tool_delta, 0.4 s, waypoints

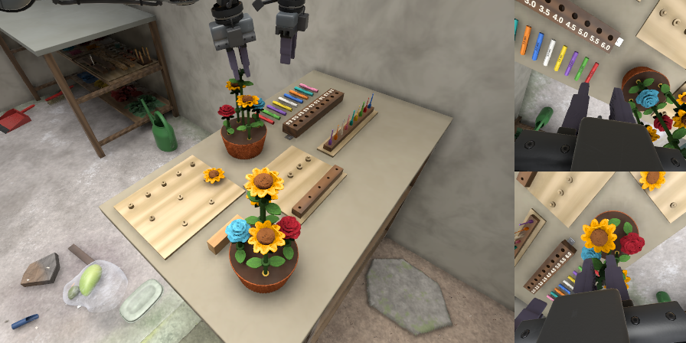R -45 330 681, 16 99 -2, -96 15 -23, 17. L 83 348 812, 0 100 0, -39 0 -92, 30. Base. Camera 601, -1 71 70, 100 2 0

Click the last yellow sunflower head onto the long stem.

R502499483500500500508 L500500500 B500500500
